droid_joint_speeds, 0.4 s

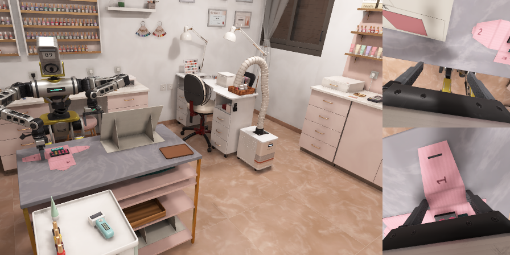R joints 87 34 -104 91 -93 74 -35, 475 -152 13, 1 0 -100, -100 -5 -1, 91. L joints 111 54 -111 126 -82 80 -111, 349 196 123, 0 0 -100, 1 -100 0, 106. Torso joints 362. Base. Camera 2180 -104 898, -78 47 -41, 49 87 6

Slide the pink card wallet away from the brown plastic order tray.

[0.08, 0.28, -0.13, 0.70, -0.15, -0.05, 0.43, 0.21, 0.00, 0.00, 0.00, 0.00, 0.00, 0.00, 0.00, 0.04, -0.001, 0.000, 0.000, 0.000]
